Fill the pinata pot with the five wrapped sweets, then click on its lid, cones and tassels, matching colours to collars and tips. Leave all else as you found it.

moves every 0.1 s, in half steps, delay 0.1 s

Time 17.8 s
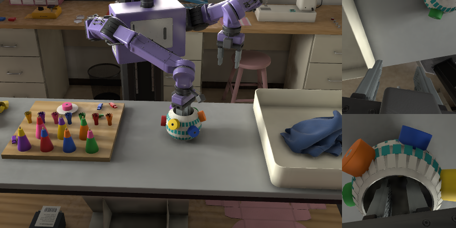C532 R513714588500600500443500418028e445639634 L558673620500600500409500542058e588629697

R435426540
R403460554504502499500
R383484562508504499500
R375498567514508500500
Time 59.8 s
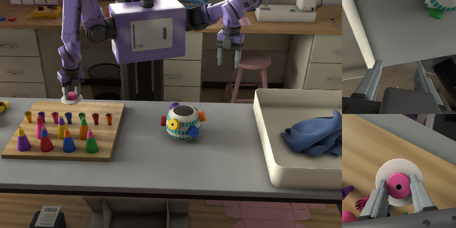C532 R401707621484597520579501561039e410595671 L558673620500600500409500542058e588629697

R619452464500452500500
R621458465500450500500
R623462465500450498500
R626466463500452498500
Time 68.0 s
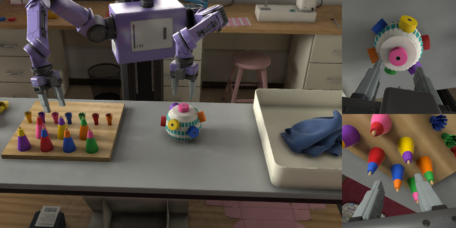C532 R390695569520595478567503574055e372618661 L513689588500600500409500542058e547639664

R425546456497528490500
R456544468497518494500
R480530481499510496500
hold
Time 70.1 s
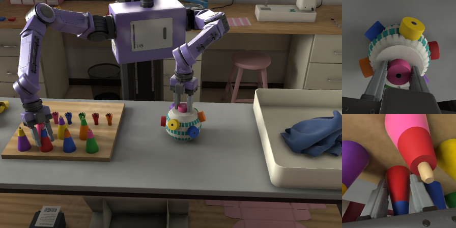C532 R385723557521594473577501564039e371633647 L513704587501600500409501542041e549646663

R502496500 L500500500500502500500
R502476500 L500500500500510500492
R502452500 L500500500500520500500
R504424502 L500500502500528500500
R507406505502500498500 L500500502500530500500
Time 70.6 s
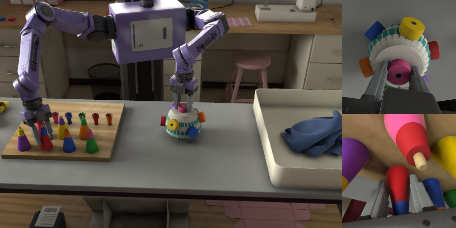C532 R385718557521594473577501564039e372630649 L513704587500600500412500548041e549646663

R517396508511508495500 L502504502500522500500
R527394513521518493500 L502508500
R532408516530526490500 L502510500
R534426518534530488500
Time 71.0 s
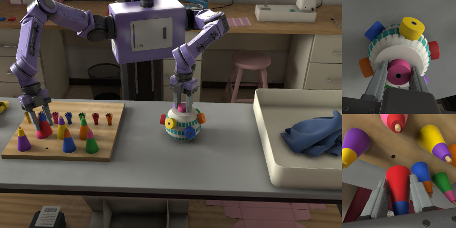C532 R388701559523595478581495559039e375623651 L513704587500600500418500557041e549646663

R536442519536532486500
R538450519536534486500
R542454519536534486500
R546456522536534488500
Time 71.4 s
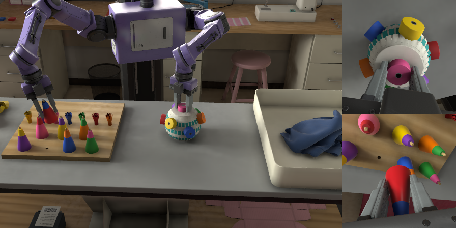C532 R393691562527596492589478540039e381621648 L513704587500600500418500558041e549646663

R549460524536532488500
R553462525534534488500
R557468527534534488500 L502510498
R559474529534534488500
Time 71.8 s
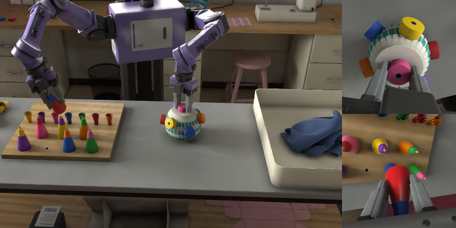C532 R402684567533594505593466516039e386619646 L513704587500600500418500558041e549646663

R561482530534536488500
R563488530534536488500
R565496532534536488500
R565502532532536488500
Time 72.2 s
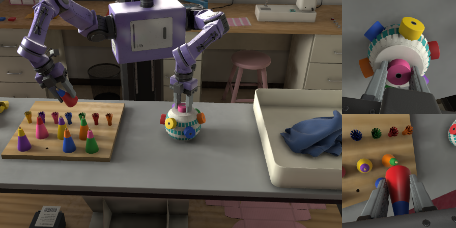C532 R412681572542590515591460490039e389618646 L513704587500600500418500558041e549646663

R564510534532536488500
R563514532531538490500
R563520532531538490500
R561524532530538488500
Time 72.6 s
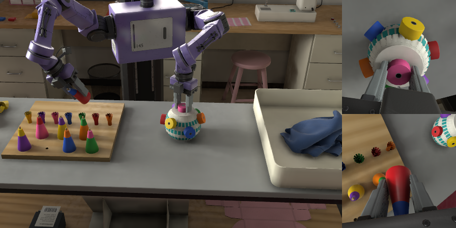C532 R422683578551584520583458464039e390616647 L513704587500600500418500558041e549646663

R559530531530538488500
R557534531528538487500
R557538531528540487500
R557540531528540487500
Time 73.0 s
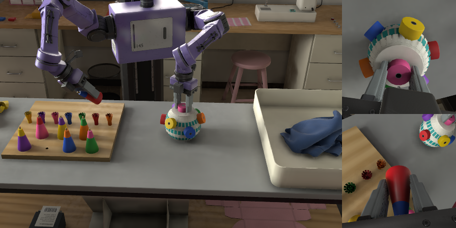C532 R432688583561576521570461440039e389615649 L513704587500600500418500558041e549646663

R557542529528540487500
R555544529526540487500
R555546527526540485500
R555546527524540485500
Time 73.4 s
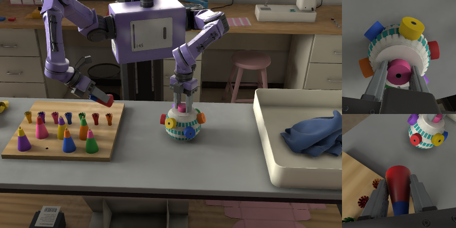C532 R441695588571568517551467420039e388615649 L513704587500600500418500558041e549646663

R555548527524540485500
R555548525524540485500
R555550525524542485500
R556550523522542483500
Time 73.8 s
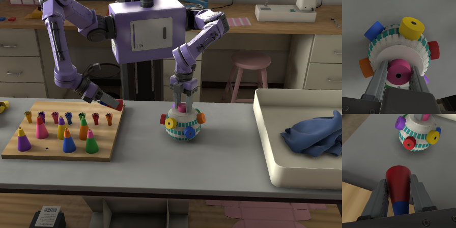C532 R450703593580560508528476407039e385617649 L513704587500600500418500558041e549646663

R558550521522542483500
R562548518521540480500
R567544514521540480500
R569538509521540480500
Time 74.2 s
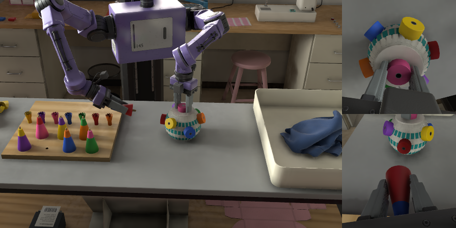C532 R460711596586551496503486401039e380624646 L513704587500600500418500558041e549646663

R572530501521538480500
R571522493518534482500
R551514492512524487500
R527506493
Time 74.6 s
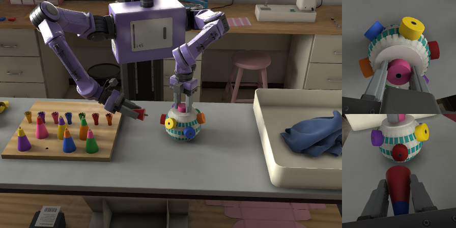C532 R472716597589542483482498402039e375635643 L513704587500600500418500558041e549646663

R511500495502506496497
R504500497500502498500
hold
hold
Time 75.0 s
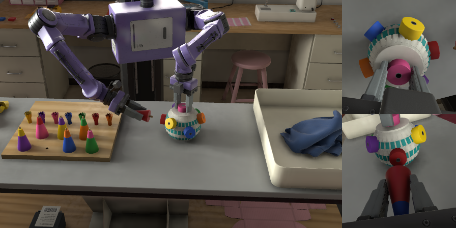C532 R474716597589541480478500403039e374637642 L513704587500600500418500558041e549646663

R500500498
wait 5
R502502498
hold
hold
R502502498
hold
hold
R517502492502498502500
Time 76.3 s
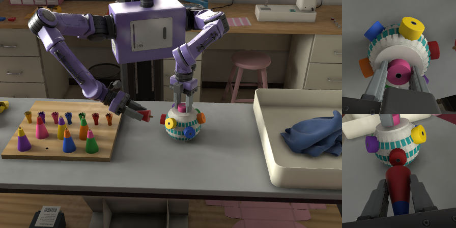C532 R474717597589541480478500403039e374638642 L513704587500600500418500558041e549646663

R534504486501498504500
R544506483
R546506486
R538504489
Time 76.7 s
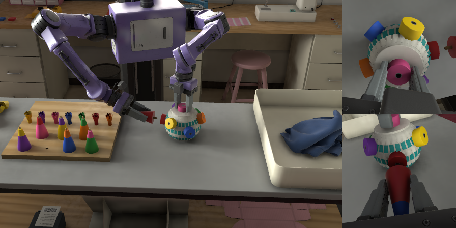C532 R480717595589542481479500402039e379638639 L513704587500600500418500558041e549646663

R531502492
R527502493
R527502493
R523504493
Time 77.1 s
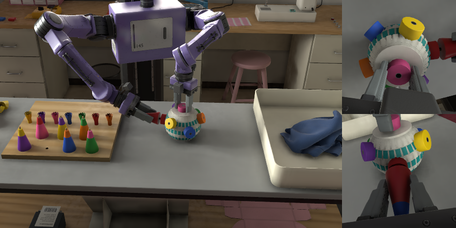C532 R485717594589542481479500402039e382639636 L513704587500600500418500558041e549646663

R521504493
R517504494
R519504494
R517506494
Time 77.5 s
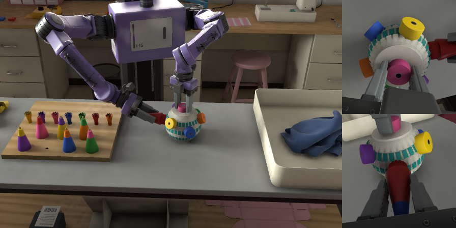C532 R487717593589542481479500402039e383640635 L513704587500600500418500557041e549646662

R515506496
R506506497
R502504498
R500504498
hold
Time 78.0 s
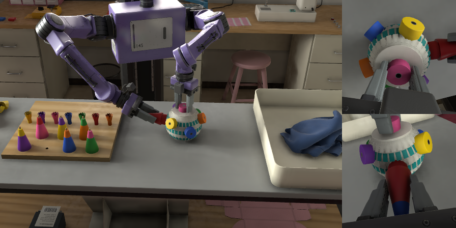C532 R487717593589542481479500402039e383640635 L514704587500600500418501557041e549646663

hold
hold
R500504500
R498504500
L496510500
L498510500
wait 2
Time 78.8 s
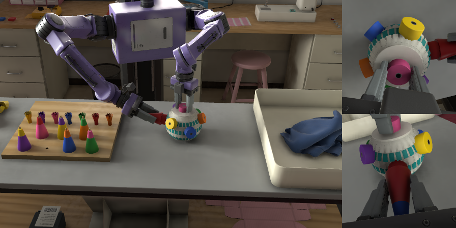C532 R487717593589542481479500402039e383640636 L514704587501600500418501558041e549646663

R498502500500498500516
hold
hold
hold
R484494502501500504500
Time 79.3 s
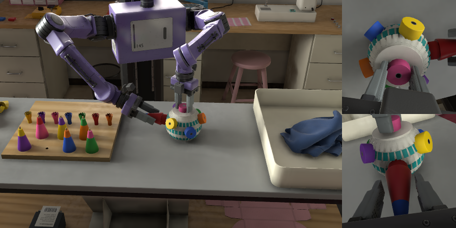C532 R487717593589542481479500402055e383640636 L514704587500600500418500558041e549646663

R455480508503500506500
R430462509506498517500
R417446506509496527500
R412436497511494540500
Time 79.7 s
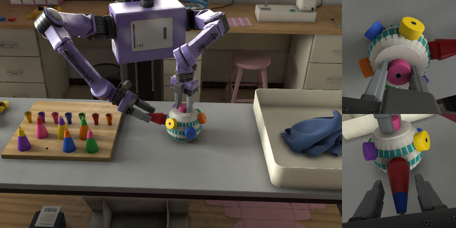C532 R479714594587547483480501402055e383628642 L514704587500600500418501558041e549646663

R407432486512494546500
R402432478512492550500
R399434473512492550500e612404570
R395440473512490550500
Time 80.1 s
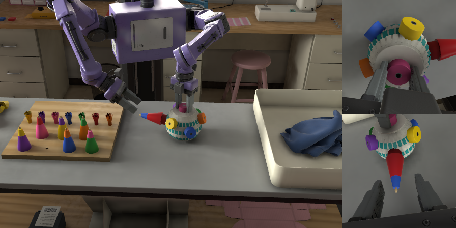C532 R464703593573567489483502401055e399606654 L514704587500600500418500558041e549646663

R395444473510488550500
R391450470508486549500 L496508500
R389456470506484549500 L496502500
R387462472504484551500 L496500500500508500500
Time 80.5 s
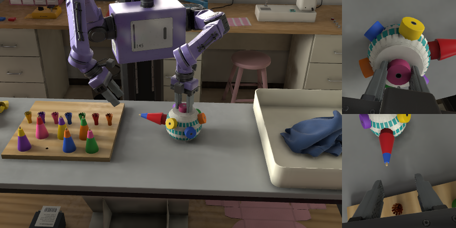C532 R447693588553585497489503401055e410601659 L514704587500600500418500558041e549646663

R385468472504482551500 L496500500500522500500
R384476474502482549500 L498500502500544500500
R384484474500480548500 L498500502502568500500
R384496474498480548500 L502500502500588498500
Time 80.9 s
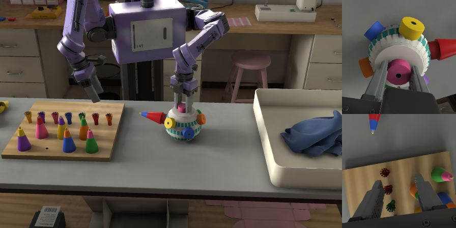C532 R428688584528596502498503400055e416601658 L513704587500600500428500570041e549646663

R388510474496480548500 L500500500500598500500
R394528477494480548500 L500500500500592500500
R404548478492480547500 L500500500500574500500
R421564484492482545500 L500500500500552500500
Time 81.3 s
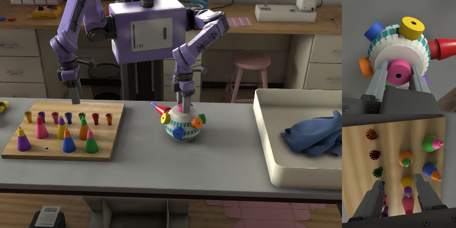C532 R410690580502600502508502400055e421604655 L513704587500600500473500596041e549646663

R443578489493484539500
R463568493494488530500
R480544498
R492520499
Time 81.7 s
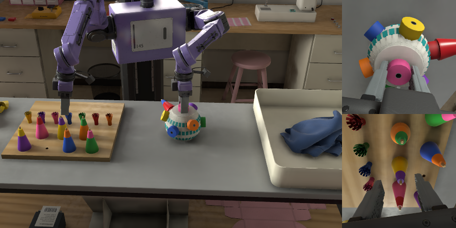C532 R401701578481598498516501401055e427607651 L513704587500600500489500599041e549646663

hold
R500502500
hold
hold
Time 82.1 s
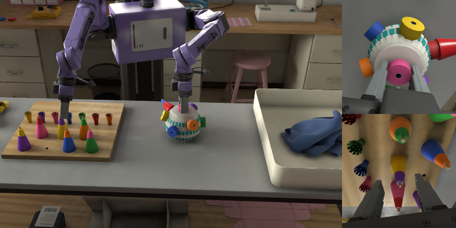C532 R400703578479598497517500401055e428608650 L513704587500600500489500599041e549646663

hold
hold
R500500502
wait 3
R496530500 L500504500
R492564497 L500508500
R486592496 L500510500
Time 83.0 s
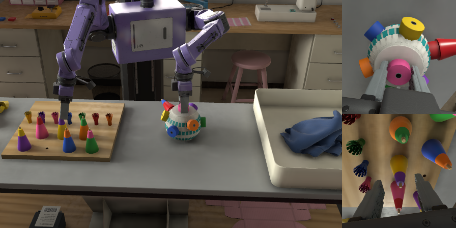C532 R400706578479598497517500401055e428609649 L513704587500600500489500599041e549646663

R482600496
R484584496
R488560497
R494534497
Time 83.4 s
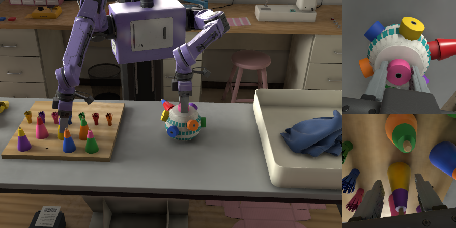C532 R397721577479598497517501401055e427616642 L513704587500600500489500599041e549646663

hold
hold
R500500500500500500481
R500500500
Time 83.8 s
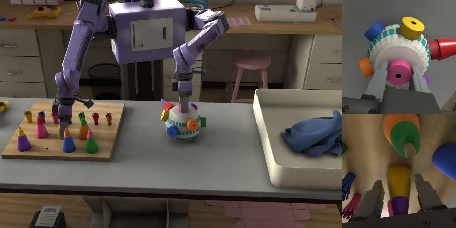C532 R397723577479598497517500401055e426617641 L513704587500600500489500599041e549646663

hold
hold
R500496498
R500478498
R502452498
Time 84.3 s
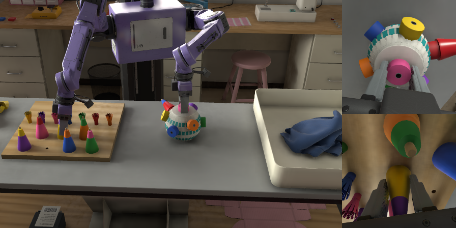C532 R397722577479598497517500401038e426616642 L513704587500600500489500599041e549646663

R506424499497498490500
R512404501497498477500
R519390506496496465500
R531382512497494459500
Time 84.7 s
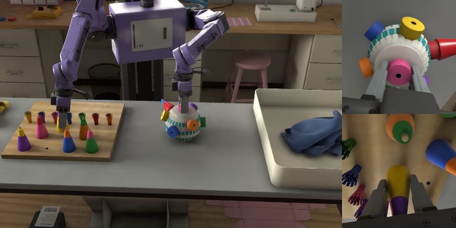C532 R398710577487599495518498402038e421608649 L513704587500600500489500599041e549646663

R552384523496494455500
R576396536496494453500
R601426547496494451500
R620458553496494449500
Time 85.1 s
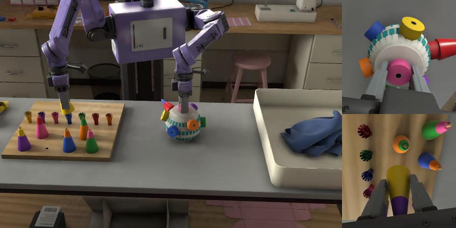C532 R407691582512599492519490402038e410600661 L513704587500600500489500599041e549646663

R634492553496494449500
R639514546496494449500
R643530536496494451500
R644536526496494451500
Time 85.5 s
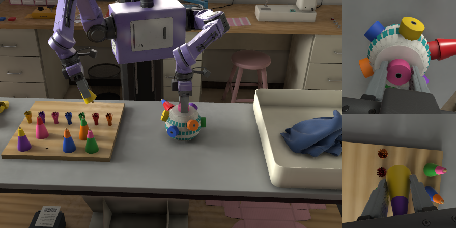C532 R428690590539591490519482403038e402598667 L513704587500600500489500599041e549646663

R644540512496494449500
R643538500496494449500
R639536487496496451500
R631532480496496453500
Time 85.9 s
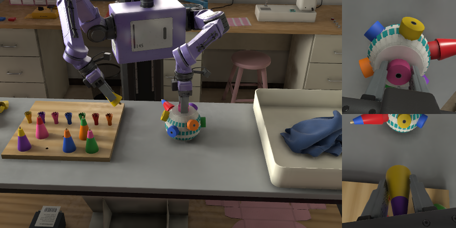C532 R451696592563577491517475405038e393605659 L513704587500600500489500599041e549646663

R617528480497498459500
R597526484496498465500
R564518490497500477500
R533512494
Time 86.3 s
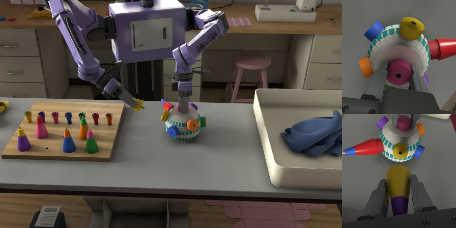C532 R470700589579561491513470406038e388617647 L513704587500600500489500599041e549646663

hold
hold
hold
hold
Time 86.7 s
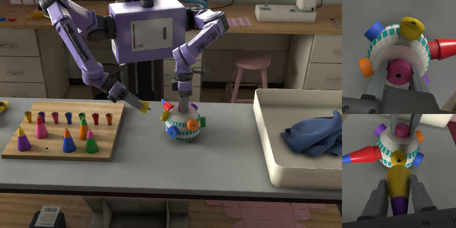C532 R473701589581558490511468406039e387619646 L513704587500600500489500599041e549646663

hold
R502504498
hold
hold
hold
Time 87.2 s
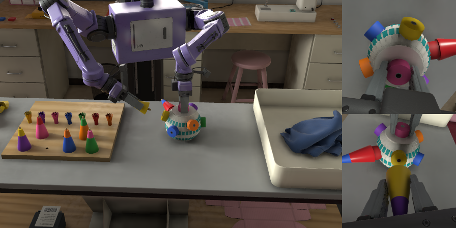C532 R473702589581558490511469406039e387619646 L513704587500600500489500599041e549646663

R523510493502498498500
R544520489502496498500
R560528489
R561528494
R551524498500498500500
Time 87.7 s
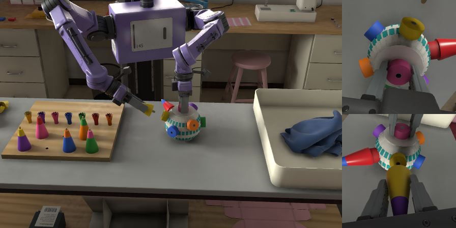C532 R480705587581558492513469406039e393622641 L513704587500600500489500599041e549646663

R536516498
R529512498
R525510497
R522512499
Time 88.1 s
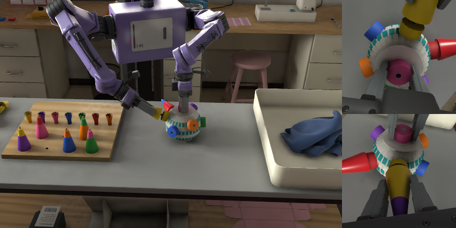C532 R486707587581558493514469406039e396624638 L513704587500600500489500599041e549646663

R520510499
R516508498
R514510498
R514510498
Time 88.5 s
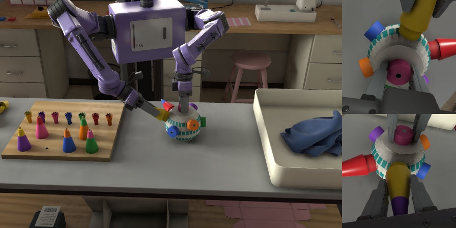C532 R488708587581558493513469406039e397625637 L513704587501600500489500599041e549646663

hold
R508508499
R502504500
hold
R502504500
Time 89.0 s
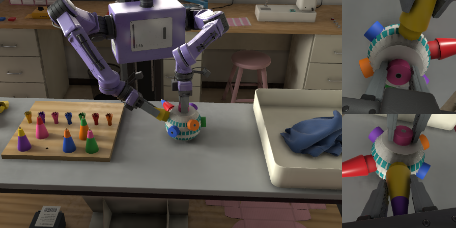C532 R488708587581558493513469406039e397625637 L513704587501600500489500599041e549646663

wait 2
R500502500
R498502500
R496500500
hold
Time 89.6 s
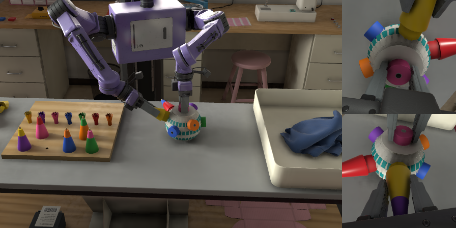C532 R488708587581558493514469406039e397625637 L513704587501600500489500599041e549646663

hold
hold
R496502500502500500516
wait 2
R500500498500500500500
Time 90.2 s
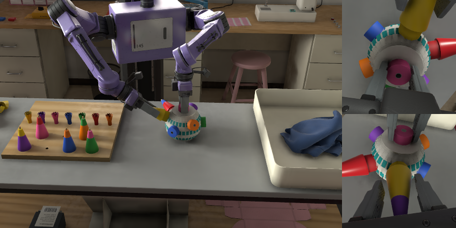C532 R488708587581558493513470406055e396625638 L513704587501600500489500599041e549646663

R486490500500500502500
R459472503499498506500
R434452500498496516500
R418438492497492528500
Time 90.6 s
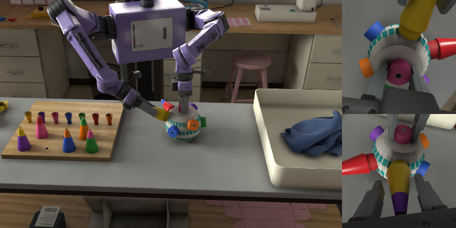C532 R484706588580559493514470406055e395620641 L513704587501600500489500599041e549646663

R411434483495488538500
R406438474494486546500
R403444468494484548500
R400450463494484548500
